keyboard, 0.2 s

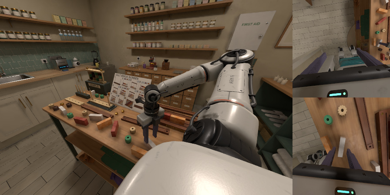R 23 432 351, 0 100 0, 79 0 61, 47. L -299 30 -33, 0 100 0, 46 0 89, 128. Base. Head -63 29. Camera 522, 0 48 88, 100 0 0

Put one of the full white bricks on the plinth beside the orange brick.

R> f27
